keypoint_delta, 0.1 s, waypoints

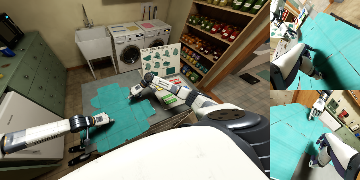R -2 649 403, -13 99 -7, -90 -15 -41, 29, tips 16 17 107, 16 78 107, 6 43 74, -10 40 66, -21 39 60. L -210 669 205, -7 98 16, -91 0 -42, 69, tips 15 11 123, 15 -104 124, 6 -44 75, -10 -40 66, -22 -39 60. Base. Head -23 53. Camera 683, 0 80 61, 100 0 0

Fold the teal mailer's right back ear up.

R488535498494499499502500503t500500500i500500500m500500499r500500500l500500500 L500509500505498501478503492t500498501i502512503m500500500r500500501l500500500 B500501500 E499500
